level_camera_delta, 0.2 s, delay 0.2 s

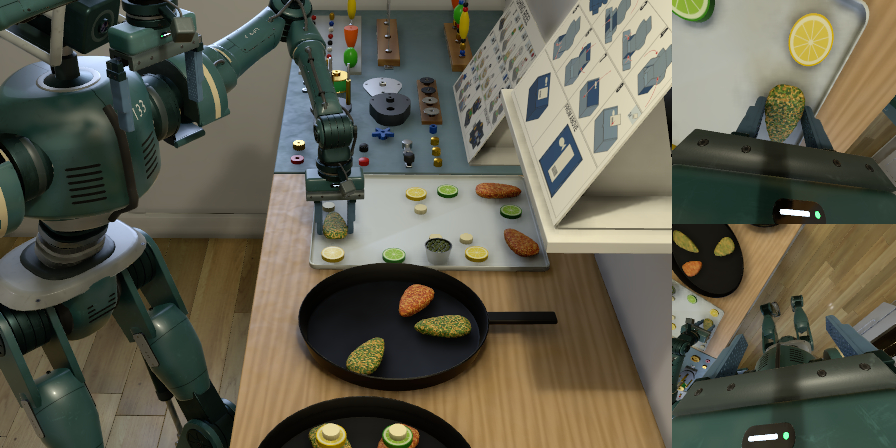R -237 539 1161, 0 100 0, -65 0 -76, 110. L -8 994 1578, 0 100 -1, -100 0 -6, 49. Base. Camera 1014, 0 53 85, 100 1 0

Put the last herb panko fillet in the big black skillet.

R500500500 L500467500500500500497
